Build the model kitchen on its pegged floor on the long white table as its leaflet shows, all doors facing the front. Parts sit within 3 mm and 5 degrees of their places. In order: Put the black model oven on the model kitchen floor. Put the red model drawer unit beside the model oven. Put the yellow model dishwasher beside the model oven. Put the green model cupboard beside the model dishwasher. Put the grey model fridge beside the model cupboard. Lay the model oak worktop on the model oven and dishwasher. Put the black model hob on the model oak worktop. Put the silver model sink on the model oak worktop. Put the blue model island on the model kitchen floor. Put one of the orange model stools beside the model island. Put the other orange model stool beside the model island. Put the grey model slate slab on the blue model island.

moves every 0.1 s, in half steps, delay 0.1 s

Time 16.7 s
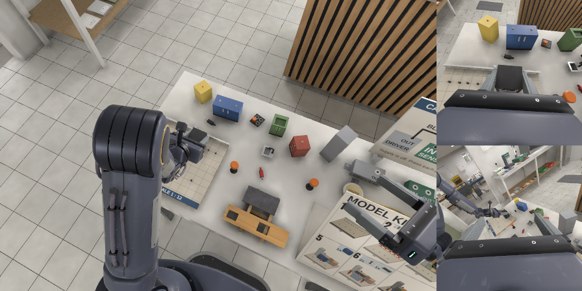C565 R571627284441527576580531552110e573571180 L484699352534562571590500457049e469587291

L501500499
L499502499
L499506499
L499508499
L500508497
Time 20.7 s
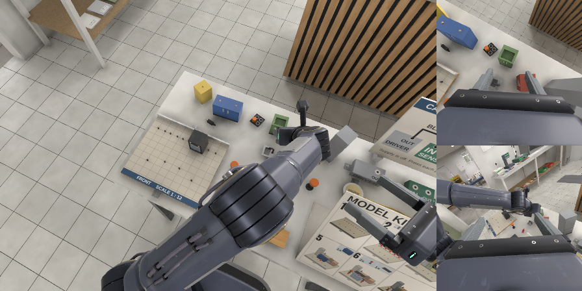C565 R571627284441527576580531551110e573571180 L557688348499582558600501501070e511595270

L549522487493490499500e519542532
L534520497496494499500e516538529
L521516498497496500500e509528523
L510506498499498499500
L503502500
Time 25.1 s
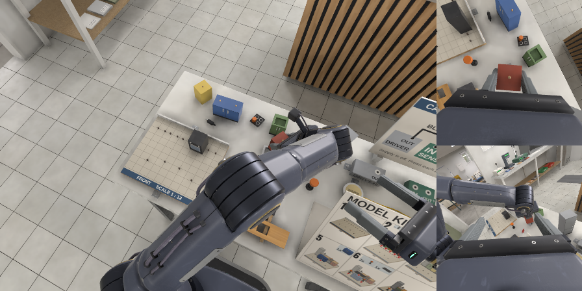C565 R571627284441527576580531552110e573571180 L547685338469585543582500558046e509595275

hold
B500504500
L499498499 B500515500
B500531500
B500544500
B500554499
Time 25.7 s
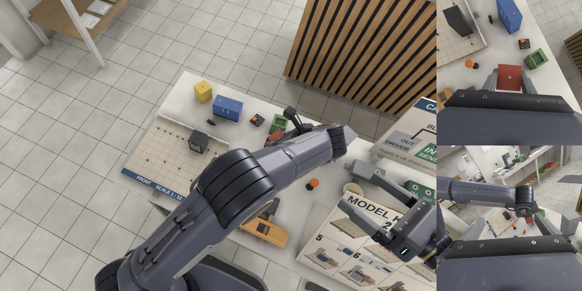C565 R566627286440527576580531552110e568571183 L542685341469585543582501557046e503595278

B499554499
B499550500
B500540500
B500525500
hold
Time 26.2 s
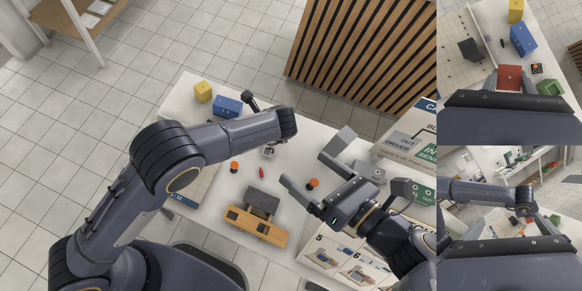C565 R540627298441527576580531551110e544571194 L517685352470585543582500557046e479595289

hold
hold
hold
hold
L491500497500496500500
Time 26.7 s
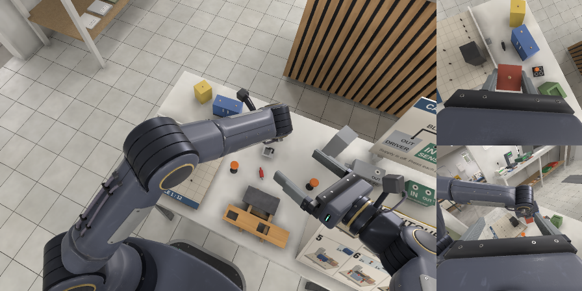C565 R539627299441527576580531551110e541571195 L516685353470585543582500557046e477595290

L487502493500492500500
L479506488500486500500
L469510483500478500500
L459516476500472500500e494500506
L453518474500468500500e489500514
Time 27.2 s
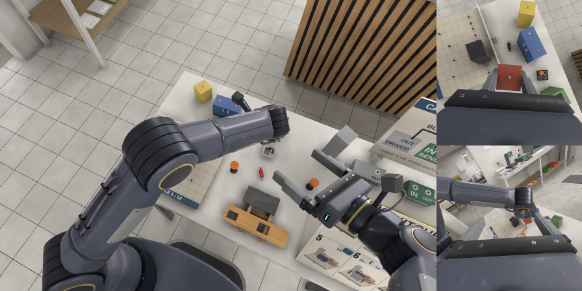C565 R539627299441527576580531551110e541571195 L511686351465585540575500566046e477595289

L450520474500466500500e490500516
L452522475500466500500e489502517
L457524478500470500500e488504521
L460524481500474500500
L467524488500480500500
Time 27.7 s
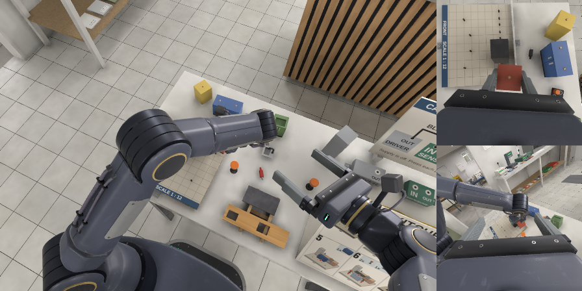C565 R539627299441527576580531551110e541571195 L499693345455585528553500585046e474595293

L474526492500486500500
L483522497
L492514500
L497506500
hold
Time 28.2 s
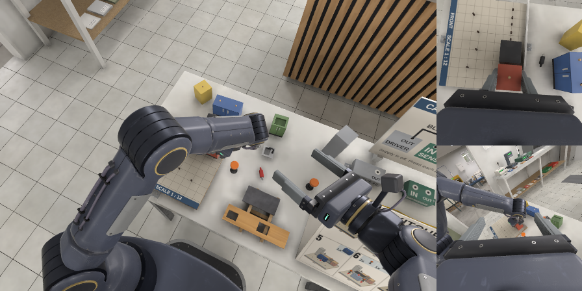C565 R539627299441527576580531551110e541571195 L494699343452585523543500590046e474597296

hold
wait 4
L496500499
L492500500
L490500502
L492500500
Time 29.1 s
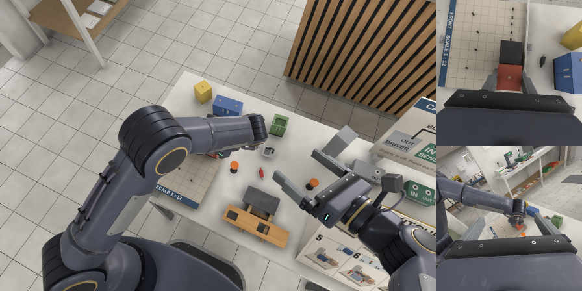C565 R539627299441527576580531551110e541571195 L493699343452585523544500590046e474597296

L493502499
hold
L497502500
L500506500
L499508499
